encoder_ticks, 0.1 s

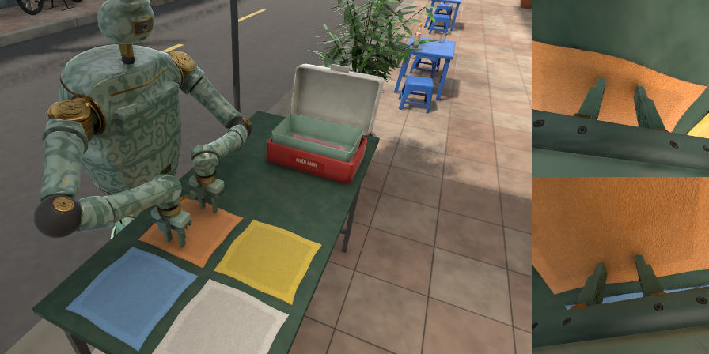R joints 82 54 -106 131 -144 88 -33, 334 -207 25, 0 1 -100, 100 -1 0, 40. L joints 59 9 -81 105 97 -126 44, 344 -26 25, 0 0 -100, 100 -1 0, 40. Torso joints 294. Base. Camera 910 -821 854, -33 74 -59, 91 42 2
2977,2660,839,3535,404,3053,1675,40,2723,2145,1124,3246,3149,612,2549,40,294,0,0,2048

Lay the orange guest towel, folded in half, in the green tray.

2957,2654,832,3517,390,3034,1680,40,2698,2146,1125,3231,3109,629,2521,40,295,0,0,2048
